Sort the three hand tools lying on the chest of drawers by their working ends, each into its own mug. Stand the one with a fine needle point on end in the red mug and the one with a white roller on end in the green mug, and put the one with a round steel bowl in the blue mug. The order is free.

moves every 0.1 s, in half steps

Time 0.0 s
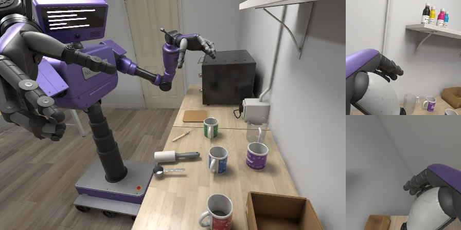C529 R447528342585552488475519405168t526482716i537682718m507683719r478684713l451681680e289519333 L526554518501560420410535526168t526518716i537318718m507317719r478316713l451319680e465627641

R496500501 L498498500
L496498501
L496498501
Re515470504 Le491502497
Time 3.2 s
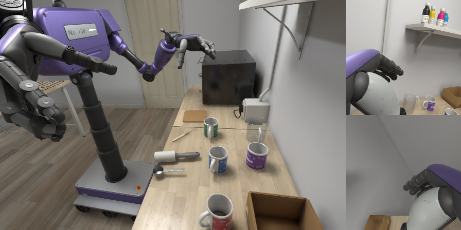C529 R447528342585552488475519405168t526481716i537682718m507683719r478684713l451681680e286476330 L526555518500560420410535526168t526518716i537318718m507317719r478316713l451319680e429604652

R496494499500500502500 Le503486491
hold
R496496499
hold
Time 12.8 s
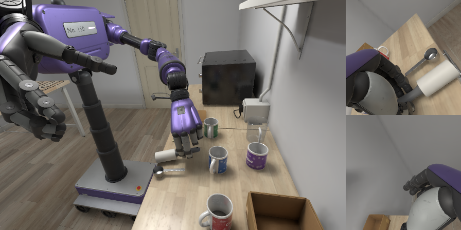C529 R447528341584553489475519405168t526481716i537682718m507683719r478684713l451681680e286474330 L500636411518598497502503600021t527443717i542397719m511394719r483428599l462427589e462542561

L484456499497504468500r500497499
L480456499497504466500e506502511
L474458500497506466500r499497499
L466464501499506466500e497520507
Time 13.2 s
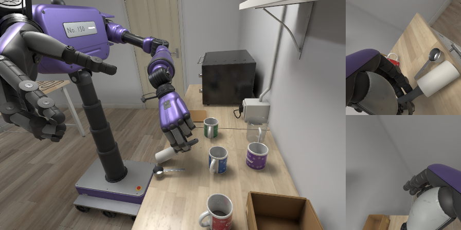C529 R447528341584553489475519405168t526481716i537682718m507683719r478684713l451681680e286474330 L499627410540591493504506600021t527443717i542397719m511395719r483425598l462427589e467540568

L456468503501506465500e486540502
L450474504501504465500
L450474504498504464500e480550499
L448476504500504462500e471560496
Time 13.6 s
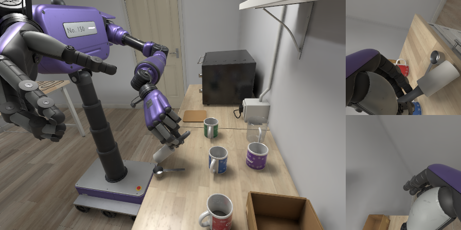C529 R447528341584553489475519405168t526481716i537682718m507683719r478684713l451681680e286474330 L490618410565575487509509599021t527443717i542397719m511395719r482424598l461427589e464549571

L446482505502504461500e470554491
L446484503500504462500e464558490
L444486503500504462500e450578494
L444466505500502462500e450572494
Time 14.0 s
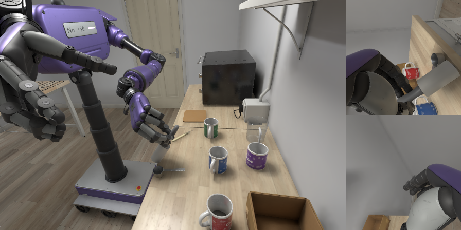C529 R447528341584553488475519405168t526481716i537682718m507683719r478684713l451681680e286474330 L480613410582554483515508599021t527443717i542397719m511395719r482424598l461427589e457564572

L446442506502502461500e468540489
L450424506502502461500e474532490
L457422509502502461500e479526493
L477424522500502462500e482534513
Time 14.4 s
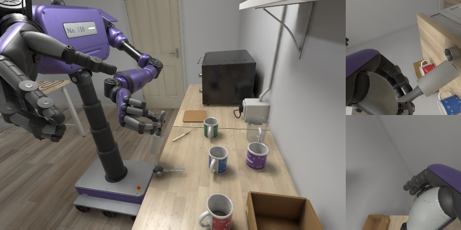C529 R447528341584553488475519405168t526481716i537682718m507683719r478684713l451681680e286474330 L471595411593529480520505598021t527443717i542397719m511395719r482424598l461427589e451573571

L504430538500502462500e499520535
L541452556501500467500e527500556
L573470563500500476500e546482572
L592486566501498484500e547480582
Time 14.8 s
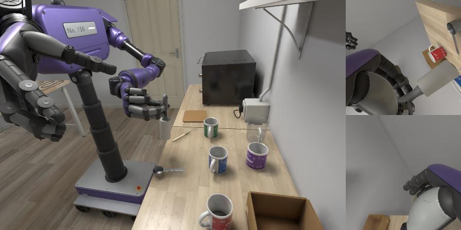C529 R447528342584553489475519405168t526481716i537682718m507683719r478684713l451681680e286474330 L478584421597511478522503598021t527443717i542397719m511395719r482424598l461427589e455574582

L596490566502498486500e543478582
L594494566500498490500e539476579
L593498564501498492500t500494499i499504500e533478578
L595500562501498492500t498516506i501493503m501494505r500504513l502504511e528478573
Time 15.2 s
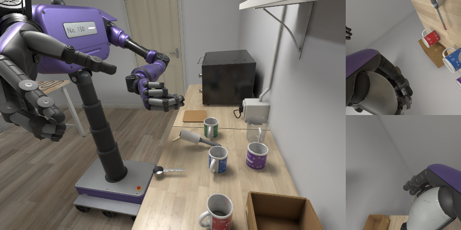C529 R447528341584553489475519405168t526481716i537682718m507683719r478684713l451681680e286474330 L501582436597503477523501597000t528425712i540406717m510407715r482425598l461427589e463570600

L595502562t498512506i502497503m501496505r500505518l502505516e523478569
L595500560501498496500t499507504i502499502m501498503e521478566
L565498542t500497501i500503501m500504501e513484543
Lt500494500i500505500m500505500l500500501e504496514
